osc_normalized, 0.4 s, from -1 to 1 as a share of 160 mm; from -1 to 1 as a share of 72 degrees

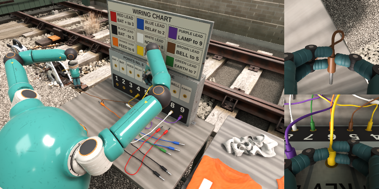R 624 -89 1048, 11 0 -99, -4 100 -1, 4, tips 0 -12 129, 12 9 129, -12 11 131. L 435 380 938, -1 0 -100, 56 83 0, 4, tips 0 12 128, 12 -7 129, -12 -11 131. Base. Camera -147 -602 1705, 63 48 -62, 62 -79 1

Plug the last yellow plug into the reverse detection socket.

[-0.013, 0.001, 0.006, 0.001, 0.008, 0.000, 1.00, 0.000, 0.000, 0.000, 0.000, 0.000, 0.000, 0.000, 0.000, 0.000, -0.026, -0.028, 0.030, 0.000, 0.000, 0.000, 1.00, 0.000, 0.000, 0.000, 0.000, 0.000, 0.000, 0.000, 0.000, 0.000, 0.002, 0.000, 0.000]
